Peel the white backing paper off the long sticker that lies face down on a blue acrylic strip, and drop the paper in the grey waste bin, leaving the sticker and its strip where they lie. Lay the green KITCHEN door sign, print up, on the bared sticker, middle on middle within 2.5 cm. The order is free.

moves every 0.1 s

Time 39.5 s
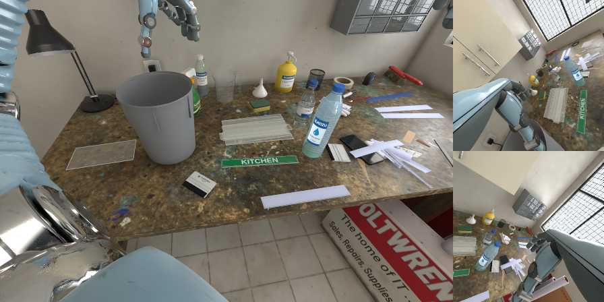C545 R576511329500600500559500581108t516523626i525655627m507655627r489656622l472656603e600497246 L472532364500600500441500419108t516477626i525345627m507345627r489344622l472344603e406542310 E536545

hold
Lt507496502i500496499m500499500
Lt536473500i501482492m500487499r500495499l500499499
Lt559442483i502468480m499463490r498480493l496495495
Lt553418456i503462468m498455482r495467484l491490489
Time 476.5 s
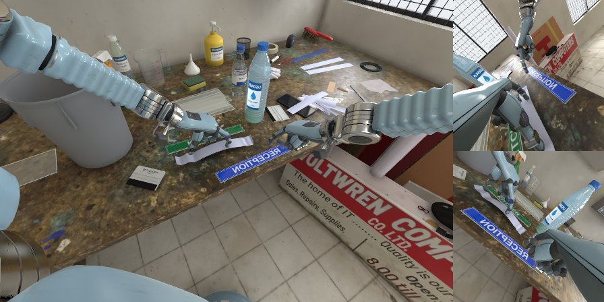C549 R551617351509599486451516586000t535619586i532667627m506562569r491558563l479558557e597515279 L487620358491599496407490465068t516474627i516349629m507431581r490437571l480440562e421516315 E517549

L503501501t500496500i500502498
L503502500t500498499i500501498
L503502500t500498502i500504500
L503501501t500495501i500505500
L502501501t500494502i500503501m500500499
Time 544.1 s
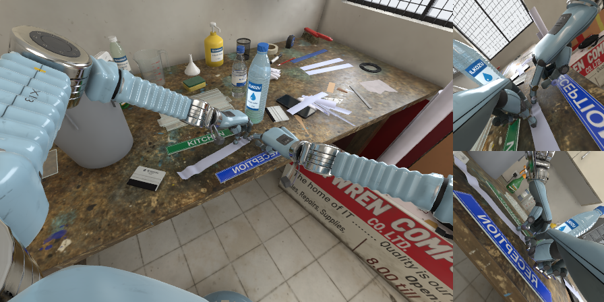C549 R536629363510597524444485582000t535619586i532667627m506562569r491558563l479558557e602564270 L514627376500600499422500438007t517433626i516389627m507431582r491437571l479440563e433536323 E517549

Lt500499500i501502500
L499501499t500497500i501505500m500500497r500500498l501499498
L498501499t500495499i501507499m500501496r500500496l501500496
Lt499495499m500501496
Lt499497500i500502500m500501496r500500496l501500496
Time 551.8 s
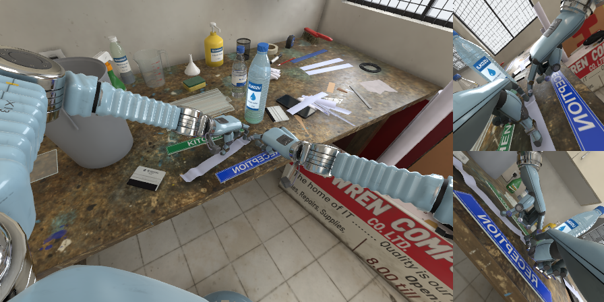C549 R537629363509597524444485582000t535619586i532667627m506562569r491558563l479558557e602565270 L508627369499600499428499431054t516465627i516356627m507431581r491437572l480439562e423541318 E517549

Lt500496501i500506502m500500497r499500498l500500498
Lt500495501i501509502m500501496r500501496l501500496
Ri501498501 L498502499m500501496
L498502498499500501500t500499500i500503500m501501496r500500496l501500496
Li500502500m501501496r500500496l501500497
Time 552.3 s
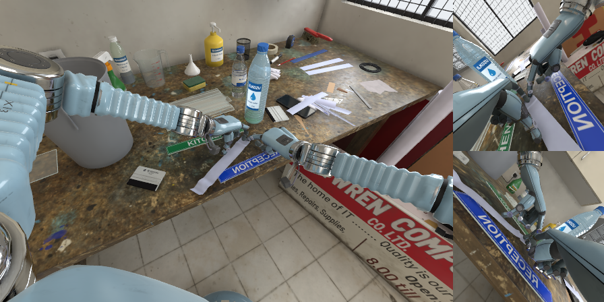C549 R536629363509597524444485582000t535619586i533668627m506562569r491558563l479558557e602565270 L508627369499600499427499431048t517460628i516361628m507432576r491438566l480439558e422540318 E517549

Ri499497502 Lm500500496r499499498l500499498
Ri499496502 Li500502500m500500499l501500500
Li500501500m500500502r499499502l501500503
Ri498496502 Lm500500504r500499503l501501504
Lm500500504r500499503
L499501499499499501500m500500504r500499502l501500502
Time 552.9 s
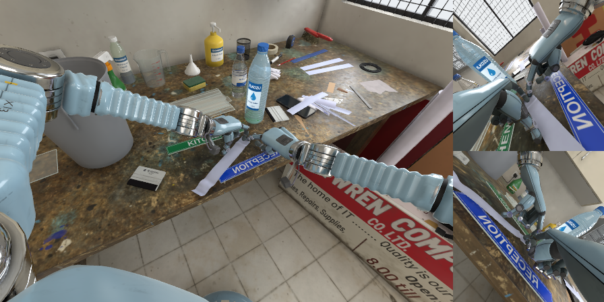C549 R536629363509597524444485581000t535619586i532667627m506562569r491558563l479558557e602565270 L508627368499600499427499431048t517460627i516360627m507432577r491437568l479440560e422540318 E517549

L499500499498499502500r500500502
L500500500498500502500l501500501
L501500502498500502500
Ri499496502
L500501502
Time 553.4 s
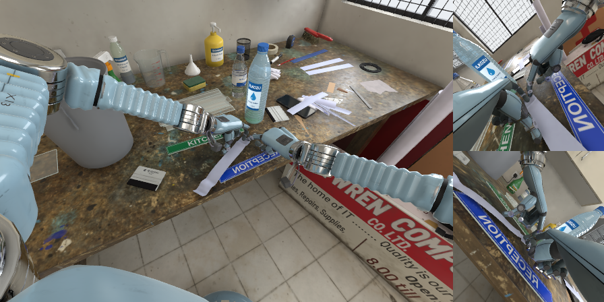C549 R536629363509597524444485581000t535619586i532667627m506562569r491558563l479558557e602565270 L508627369497600496428495431048t517461627i517360627m507432579r491437570l480439561e425537319 E517549

L500501502m500500501
Ri499496503 L500501503
L500501503
hold
L499499501501500500500
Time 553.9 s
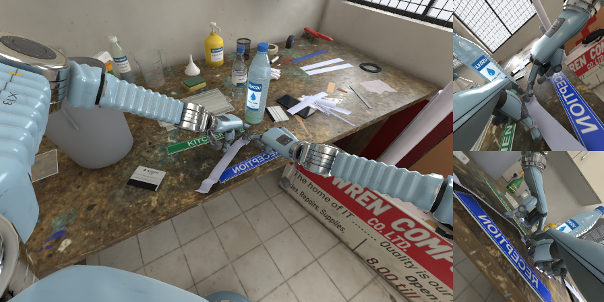C549 R536629363509597524444485582000t535619586i531667627m506562569r491558563l479558557e602565270 L508627370497600496428495431048t517461627i517361627m507431580r491437570l480440561e425537320 E517549

L498497501502500499500t499499500i499503501
Ri500495502 L499494501502500497500t500497500i500504501m500500497r499500497l500500498
R501502500 L500494501502500497500m500501496r500500496l501500497
Lm500501496l501500496
Lt500501500i500498499m500501500r500500499l501500500
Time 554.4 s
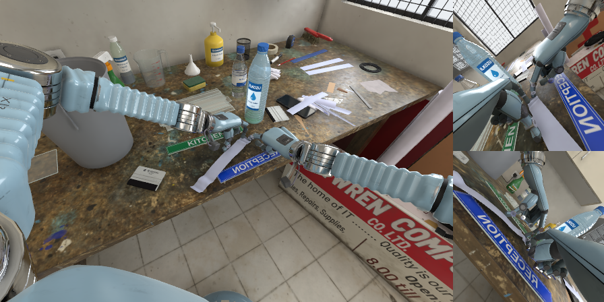C549 R536629363509597524444485582000t535619586i531666627m506562569r491558563l479558557e602565270 L508625370500600499428500431044t517458627i517365628m507431577r491438567l480439558e422539318 E517549

Ri500496503 Lm500499503r499500503l500500502
Lt499502500l500499503
Ri501497502 Lm500499503r500500503l500500502
L501500500t500495500i500505500m500500502r500499502l501500503
L504499500501497500500t500496500
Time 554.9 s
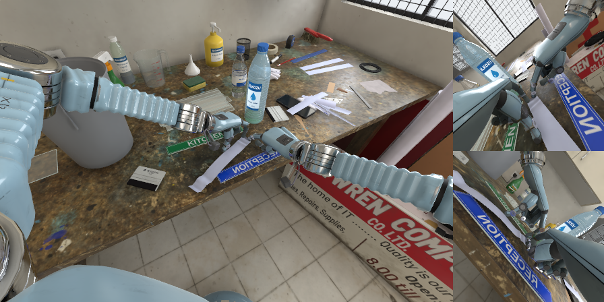C549 R536629363509597524444485582000t535619586i531666628m506562569r491558563l479558557e602565270 L508625370500600499428500431046t516459628i517364627m507430581r491438571l479439562e422539318 E517549

Ri501498502 L507499501501494500500t500491500i500506500l501500501
L507500502500493500500t500495500i500505500
L506500503500493499500t500491500i500510500
Ri501498501 L506500503501493499500t499499500i500503500m500501500e505505502
L505500503501493500500t499494500i500508500m500501497r500500497l501500498e507505503
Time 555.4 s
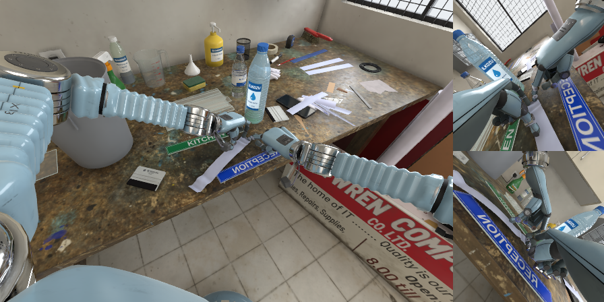C549 R537629363509597524444485582000t535619586i532667627m506562569r491558563l479558557e602565270 L511625371501600500437501423030t517449628i517375627m507430581r491437572l479439563e425543319 E517549

L506499504501493500500t499491499i499509500m500501500r499500500l501500500
L505500504501494499500t500488499i500512500r500500501
Ri500497501 L504500503501494499500t500488499i500511500
L504500503502493499500t499489500i500505500
L503501502t499493501i500505500
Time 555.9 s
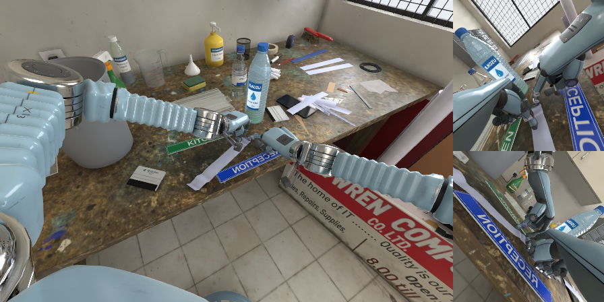C549 R537629363509597524444485582000t535619586i532667627m506562569r491558563l479558557e602565270 L514624373502600503447503415009t517435627i516389627m507430581r491437572l479439563e428546320 E517549

Ri500497502 L502501501502499499500t499496499i500504500
L503500501t499497500
Ri500496502 L504501500t499496500m501501499r500500498l501500499
Ri500496502 L503501500t499497501i500501500m501500500r499500500l501500500
Lt498499500i500503500m501500498r500500498l501500499
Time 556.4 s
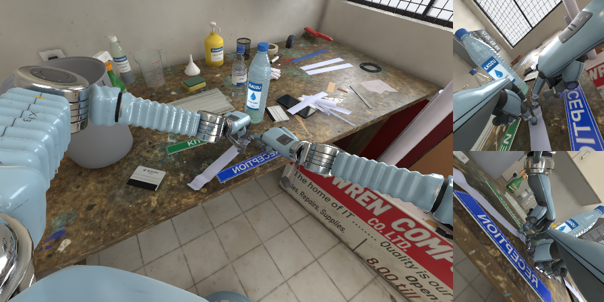C549 R536629363509597524444485582000t535619586i532667627m506562569r491558563l479558557e602565270 L516625374503600505448505415000t518428628i516392627m507432582r491437571l480439562e428548320 E517549

Lt498502500i500501500m500499500r500500501l500500501
Lt498504500
Lt498502500r500500501
Ri500496503 Lt498502500l501500500
hold
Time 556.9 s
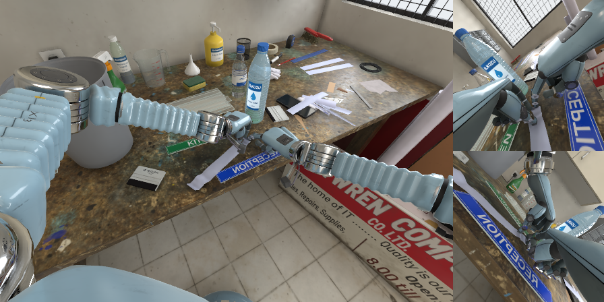C549 R537629363509597524444485582000t535619586i532667627m506562569r491558563l479558557e602565270 L515625374503600505448505415001t517430628i516392627m507432582r491437572l479439563e429548320 E517549

Lt499500500
Ri500497502 L500503500t499500500
L500505500t499500500
Lt499500500
hold
hold
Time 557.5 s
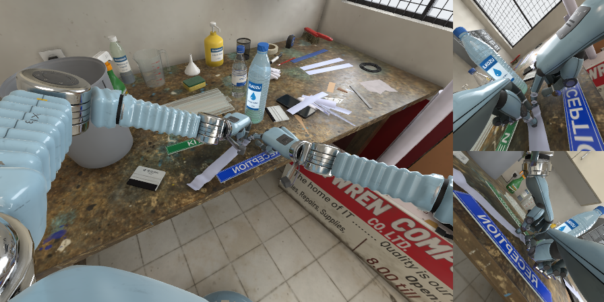C549 R536629363509597524444485582000t535619586i532667627m506562569r491558563l479558557e602565270 L515626374503600505448505415004t517432628i516392627m507430582r491437572l479439563e429549320 E517549

L500502500t499500500
L500504500t499500500
hold
L500503499
hold
Lt499498499
Ri501496502 L500503499500500499500t499495497
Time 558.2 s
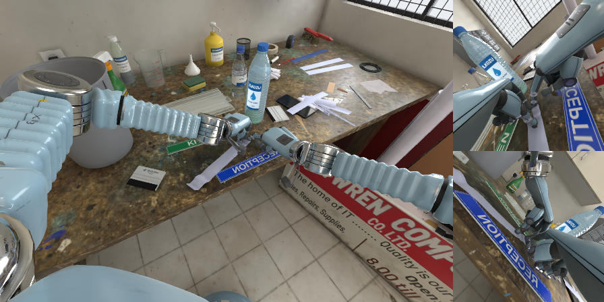C549 R537629363509597524444485582000t535619586i532667627m506562569r491558563l479558557e602565270 L516627374503600505448505415006t517433629i516392627m507430582r491437572l479439563e429550320 E517549

L500503500501500499500t499494499i500503499m500502499r500500499l501500499
L500502501502500499500t500492499i501507499m501501496r500500496l501500496
L501501501502500498500t499492499i501509498m501501496
L501502501502500498500t499494499m501501496r499500496l501500496
Ri500497502 L500502501503500499500t499496497i501506499r499500496l501500497
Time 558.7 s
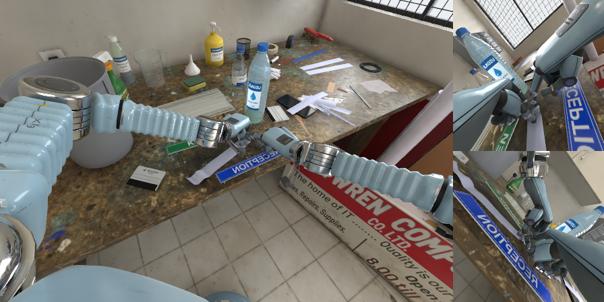C549 R537629363509597524444485582000t535619586i532666627m506562569r491558563l479558557e602565270 L516627375505600507448509415000t518423627i517397626m507432582r491438568l480439559e428552319 E517549

L500502500i500505500m501501496l501500497
L500502500501499499500t498497498i501507500m501501496r500500496l500500497
Lm501501496r500500496l500500497
Lt497498500i500504500m501501496r500500496l500500497
Lt497499500i500502500l500499497
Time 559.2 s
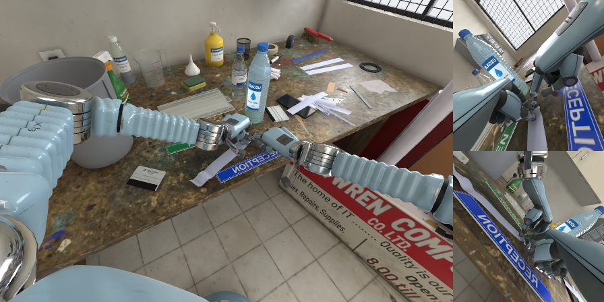C549 R536629363509597524444485582000t535619586i532667627m506562569r491558563l479558557e602565270 L516627375506599510449512415000t519421626i518401627m507433580r491438562l479439554e428554318 E517549

Lt497500500r499498498l501499499
Li500501500m501501496r499498500l501500501
Lt497500500i499500500r499499502l501501503
Lr500500504l501501503
L500502500501501500500t497499500i500502500
L500502500502501499500t498498499r500499500l501500500
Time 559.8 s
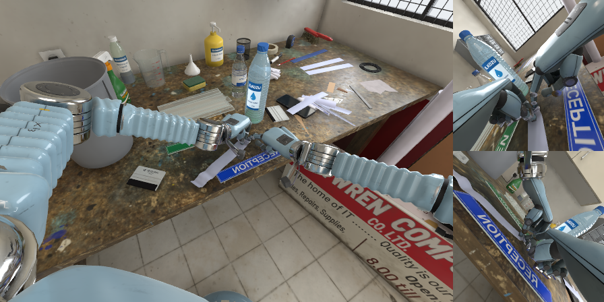C549 R537629363509597524444485582000t535619586i532667627m506562569r491558563l479558557e602565270 L516627375507599511448513415000t519423626i517400627m507432580r491437564l479439556e428554318 E517549

L500502501503500498500t498496498i501506499r500499498l501500498
L500502501503499498500t498494498i501507498r500500497l501499497
L501502501504500498500i501507498m500501496r499500497l500500497
Ri500497501 L501502501505500497500t498495498r499499497l500499497
L500502500504500497500t498495498m501501496r499499497
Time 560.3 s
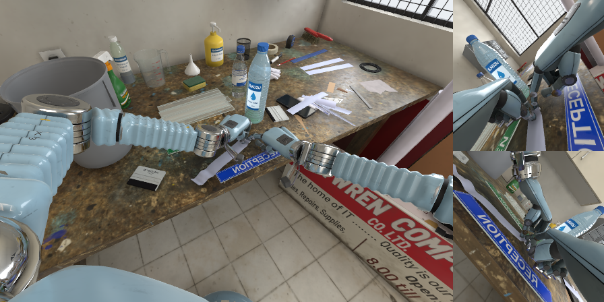C549 R537629363509597524444485582000t535619586i532666627m506562569r491558563l479558557e602565270 L517627376511598518449521416000t519420626i518403626m506432579r490437560l478438552e426558316 E517549

Lt498495498m501501496
Lr500498498
Ll501500499
Ri500497502
hold
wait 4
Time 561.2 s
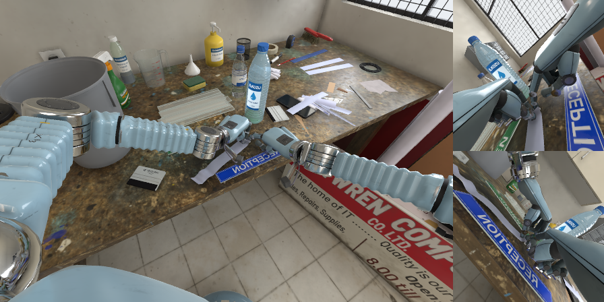C549 R537629363510597524444485582000t535619586i531667627m506562569r491558563l479558557e602565270 L517627376512598519449522417000t519420625i518403626m507432579r490435558l479437551e426560316 E517549

hold
Ri501498502
hold
hold
Ri501497502
hold
hold
R500502500
hold
hold
hold
hold
hold
hold
hold
Ri501497501
hold
hold
Lm501501496
hold
hold
hold
hold
Ri501497502
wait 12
Ri500497502
hold
hold
hold
hold
hold
hold
Ri501497502
hold
hold
hold
hold
L499500500e501496502
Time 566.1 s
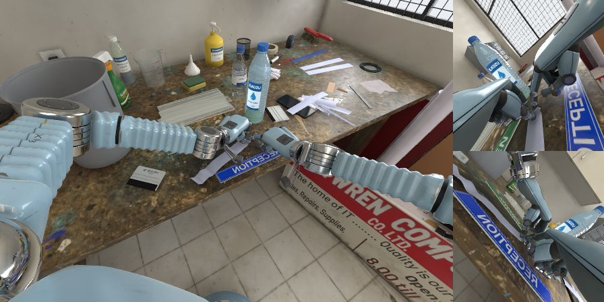C549 R537629363509597524444485582000t535619586i532667627m506562569r491558563l479558557e602565270 L517627376512598519449522417000t519420625i518403626m507432579r490435558l479437551e425560316 E517549

L498498500
Ri501497501 L499497500
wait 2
Ri500497502
hold
Ri499497502
L499499500
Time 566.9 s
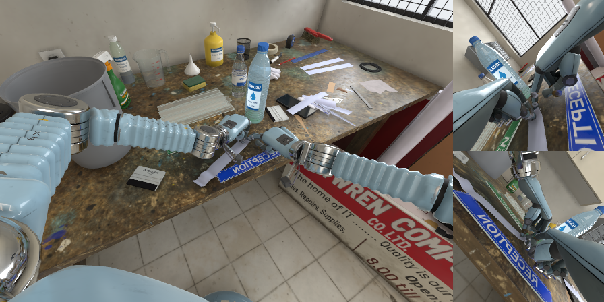C549 R537629363509597524444485582000t535619586i533667627m506562569r491558563l479558557e602564270 L516626375512598519449522417000t519420625i518403626m507432579r490435558l479437551e425558316 E517549

L497498499
L497497498
Ri499496503
Li501505499
hold
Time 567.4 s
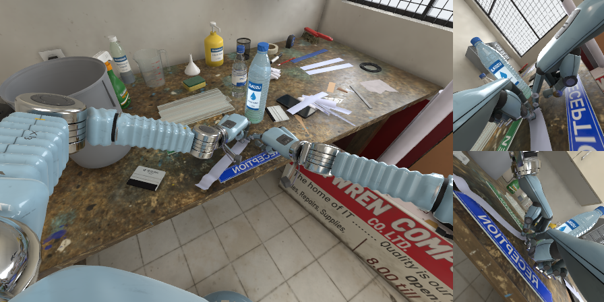C549 R536629363509597524444485581000t535619586i533668627m506562569r491558563l479558557e602564270 L516625375512598518449522417000t519419625i518403626m507432579r490435558l479437551e424558316 E517549

hold
Ri498495503
hold
hold
Ri498495503 L498498499
L497497499
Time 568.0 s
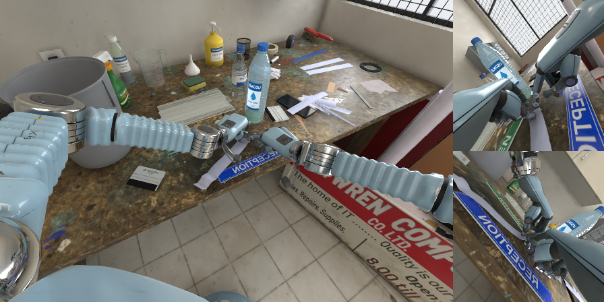C549 R536629363509597524444485581000t535619586i532668627m506562569r491558563l479558557e602564270 L515625375512598518449522417000t519419625i518403627m507432579r490435558l479437551e424557315 E517549

Ri498494503 L497497499
hold
hold
Ri501496502
hold
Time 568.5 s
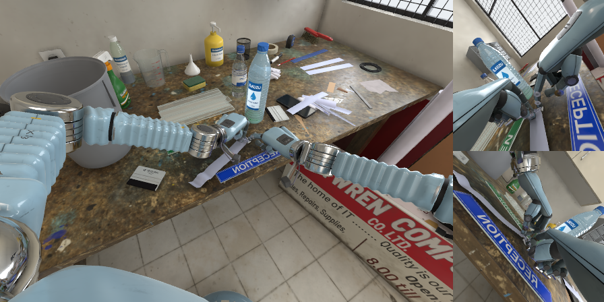C549 R537629363509597524444485582000t535619586i530665628m506562569r491558563l479558557e602564270 L515624375512598519449522417000t519418625i519405626m507432579r490435558l479437551e423557315 E517549

Ri501497502
hold
Ri501497501
Ri501497501
hold
Ri501497502 L498498498
hold
L499499499
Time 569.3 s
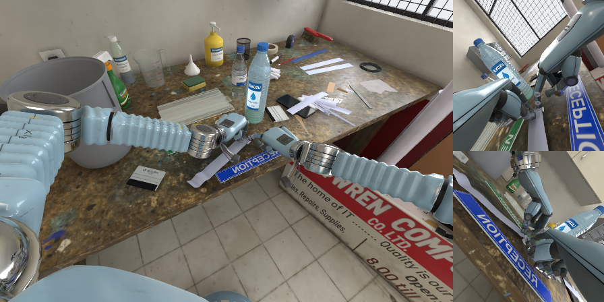C549 R537629363509597524444485582000t535619586i531666627m506562569r491558563l479558557e602565270 L514624374512598519449522417000t519418625i519405626m507432579r490435558l479437551e423556315 E517549

Ri501497502
Lt497507502i500502502m500500503r500502514l501502512
Ri501498502
Lt497505501i500503501l501501509
Li500505500
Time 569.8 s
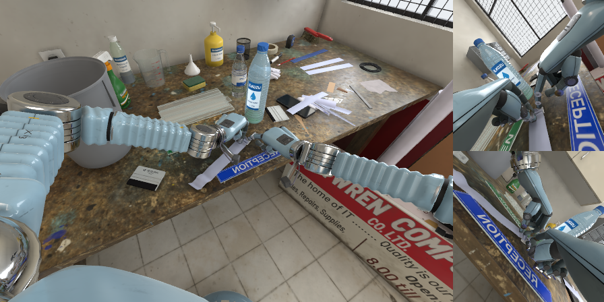C549 R537629363509597524444485582000t535619586i532667627m506562569r491558563l479558557e602565270 L514624374512598518449522417000t518424627i519406628m506432581r491437571l479440563e423556315 E517549

hold
L500499500
Ri501497501 L499497499t498503500i500502499m501499500
L498496498t498498499i501507498m501499497r500500497l501500497
Lt498496498i501510497m501501496r500500496l501500496
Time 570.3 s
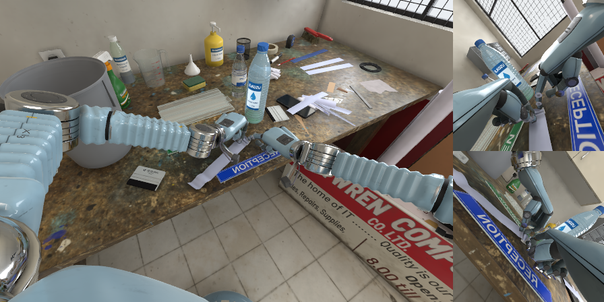C549 R537629363509597524444485582000t535619586i532667627m506562569r491558563l479558557e602565270 L514623374512598519449522417000t518425626i519410627m507432580r491437571l479440562e422556315 E517549

Ri500497502 Lm500501496l502500496
Lt498495498m500501496r500500496l501500496
Li501507498m500501496r500500496
Lm501501496r499500496l500500497
Lt499495498i501503498m501501496r499500496l500500497
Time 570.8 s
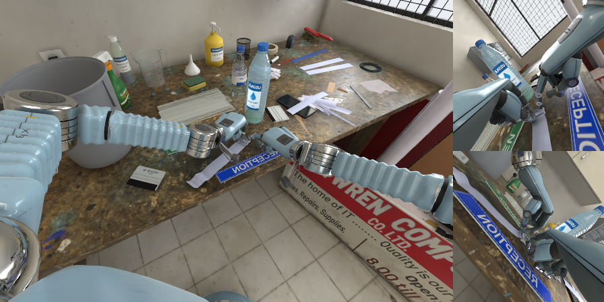C549 R537629363509597524444485582000t535619586i532667627m506562569r491558563l479558557e602565270 L514623374512598519449522417000t518424626i519412627m507433579r491438565l479439557e422556315 E517549

R500500500500500500500 Lr499500496l501500497
Lm500501496r500500496l501499497
Lt498496498i500503498m500501496r500499497l500499497
Lt498497498
Lt499497498i501503499m500501496r499498498l500499498
Lt499498499i501501500m500501496
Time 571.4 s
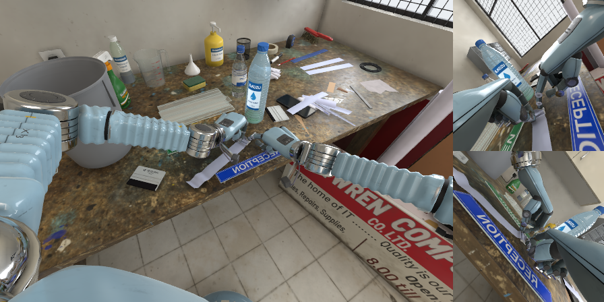C549 R537629363509597524444485582000t535619586i532666628m506562569r491558563l479558557e602565269 L514623373512598518449522417000t517424625i519411626m507433576r491437559l478438552e422556315 E517549

Ri499498501 L499498499t499502500i500496501m500501496r500499498l500499498
L498497498m500501496r500499501l501500501
L498497498m500500497r500500503l501501503
Lm500499499r500500505l501501504
Lt499499501i498498501m500498510r501501513l501502511
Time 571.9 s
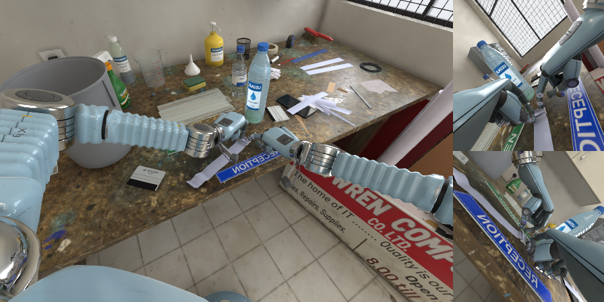C549 R537629363509597524444485582000t535619586i531666628m506562569r491558563l479558557e602565270 L513622373512598519449522417000t517426625i519408627m507433571r491436561l478438553e421555315 E517549

Li499498501
Ri500499500 Lt499497500i498491500
Ri501499500 L502500502498500501500t499500500i499491500m500499503
L505501504497500503500t499499501i499494500r499500500
Ri501500501 L507501505501501500500t499505502i499490500l501500500
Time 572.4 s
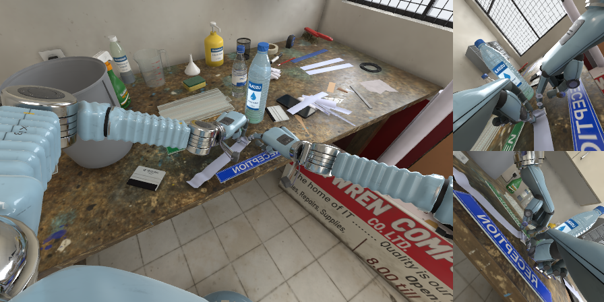C549 R537629363509597524444485582000t535619586i532666627m506562569r491558563l479558557e602565270 L514622374510598516449519416000t516426627i517397628m507430579r491437572l479440563e423554316 E517549

L507500505508501495500t499508502i499497500
L504501503512502493500t499506500i499492500
L502501501511502493500t500502499
L501500500507502495500t500501499m500501501
Ri500499500 L500500500t500499499m500501501
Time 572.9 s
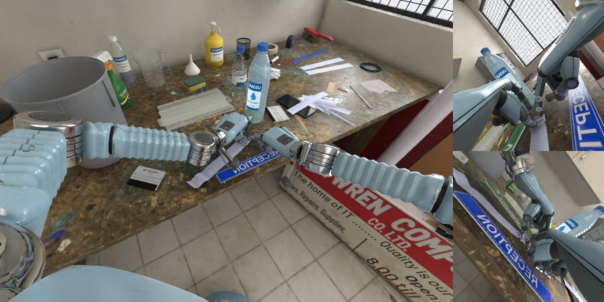C549 R537629363509597524444485582000t535619586i532667627m506562569r491558563l479558557e602565270 L517622376520593530449536422008t516434628i516388628m507431581r491437572l479440563e421564311 E517549

L500502500501500499500t500501499
L500504500t500496498
Ri499499500 L500503500t499498499
L500501499t499498499i500501500
Li500501499
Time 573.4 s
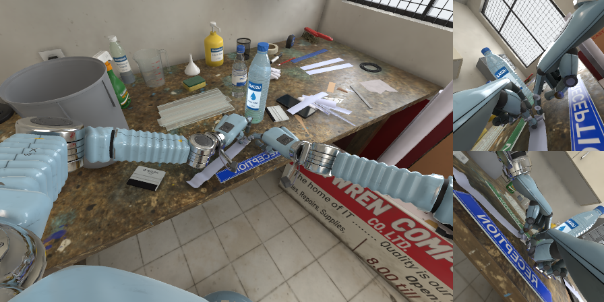C549 R537629363509597524444485582000t535619586i531666627m506562569r491558563l479558557e602565270 L517623376521593531449537423010t517435627i516387628m507430581r491437572l479440563e421566311 E517549

Ri500499501
hold
L500500500
L500502500
L500504500
Ri500500501 L500504500
L499503500
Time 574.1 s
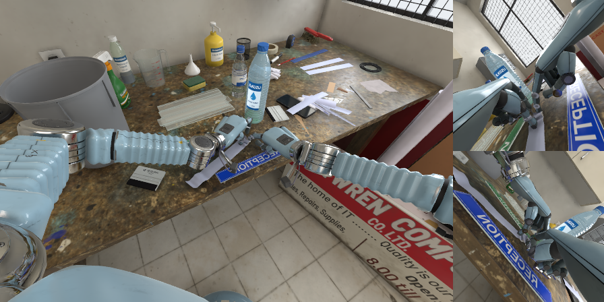C549 R537629363509597524444485582000t535619586i531667627m506562569r491558563l479558557e602565270 L517625376521593531449537423009t517435627i516388627m507430581r491437572l479440563e422567310 E517549

Lt499498499
Ri501499500
hold
hold
Ri500499500
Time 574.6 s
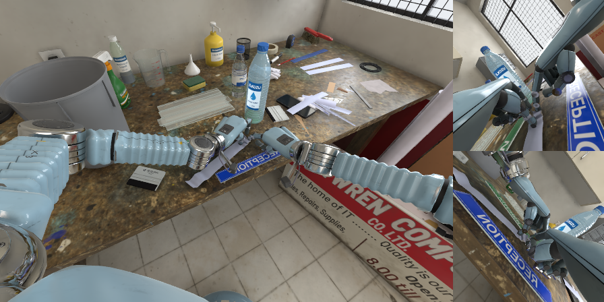C549 R537629363509597524444485582000t535619586i532667627m506562569r491558563l479558557e602565270 L517625376521593531449537423008t517433626i516388627m507430581r491437572l479440563e421567310 E517549

hold
hold
Ri500499501 L499500498
L498500497
Le500497501
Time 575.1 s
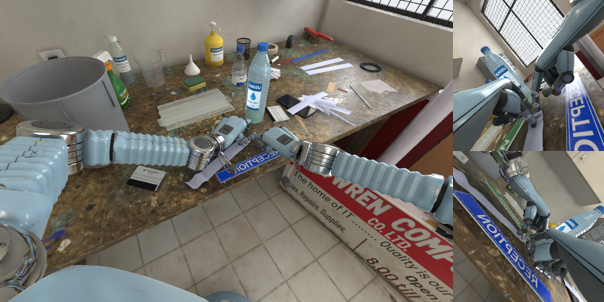C549 R537629363509597524444485582000t535619586i532667627m506562569r491558563l479558557e602565270 L516625375521593531449537423007t517433626i516388627m507430581r491437572l479440563e421567310 E517549

L500501499
hold
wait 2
L500500500
Lt498501500
hold
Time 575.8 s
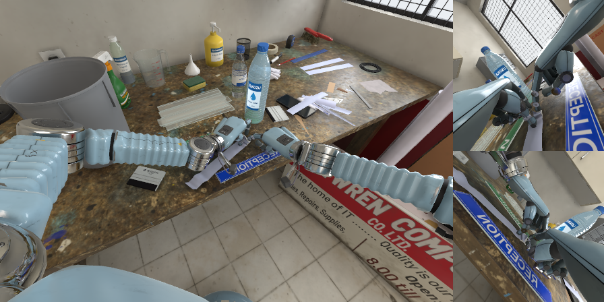C549 R537629363509597524444485582000t535619586i532667627m506562569r491558563l479558557e602565270 L516625375521593531449537423008t516433626i516388627m507430581r491437572l479440563e421567310 E517549

hold
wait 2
Li500501500
L500501500498499502500t499499500
L500502501494498504500
Ri500499500 L501502502491499506500
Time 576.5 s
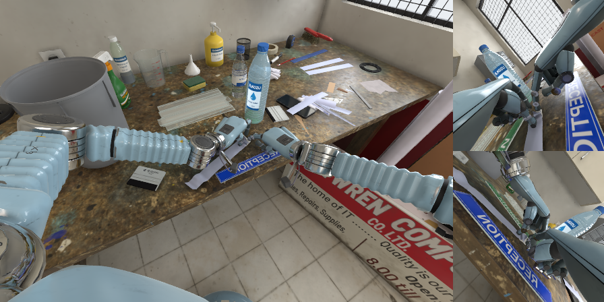C549 R537629363509597524444485582000t535619586i532667627m506562569r491558563l479558557e602565270 L516626375518594528449533420007t516433626i516389627m507431581r491437572l479440563e422564312 E517549

L502502502489500507500
L501501502493500505500t499500500
hold
L500500500
L500500500500500500500
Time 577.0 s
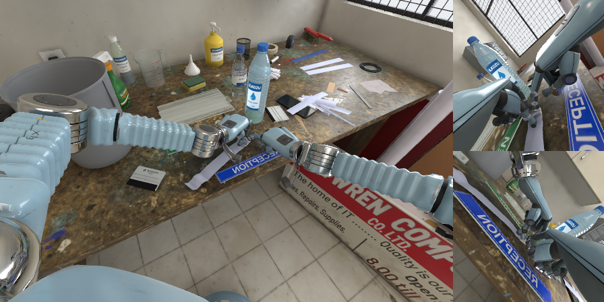C549 R537629363509597524444485582000t535619586i532667627m506562569r491558563l479558557e602565270 L516626376511598518448521417007t516433627i516389627m507431581r491437572l479440563e425558316 E517549

hold
hold
Ri499499501
Lt499500499
hold
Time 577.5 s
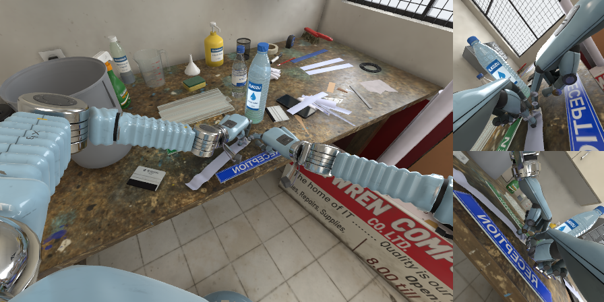C549 R536629363509597524444485582000t535619586i532667627m506562569r491558563l479558557e602565270 L516626376511598518448521417007t516433626i516389627m507431581r491437572l479440563e425558316 E517549

hold
hold
L500500499t499499501
L499500498t500499500i501503500m500501499r500500499l501500499
Lt500498501i500502500m500501500r499500500l501500500
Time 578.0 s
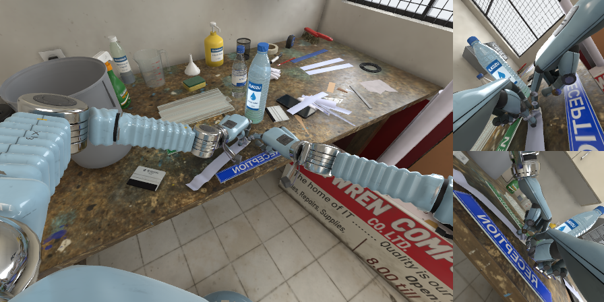C549 R537629363509597524444485582000t535619586i532666627m506562569r491558563l479558557e602565270 L516626375511598518448521417005t516432627i516389627m507431581r491437571l479440563e425558316 E517549

Ri500500501 Lt500498499i501504500r500500499l501500499
Lt499499501i499501500r500499500l501500500
hold
Lt499500501l500500501
hold
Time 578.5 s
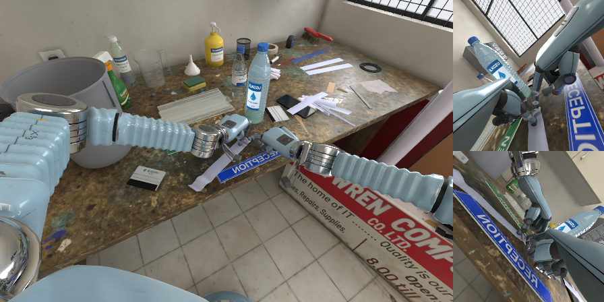C549 R537629363509597524444485582000t535619586i531667627m506562569r491558563l479558557e602565270 L516626375511598518448521417002t517430628i516391627m506432582r491437571l480440563e425558316 E517549

Ri500498500 Lt498501500
Ll501500500
Li501500500
Ri501499500 Lt498502500i501499500
L500501500500497500500t498505499i500496500
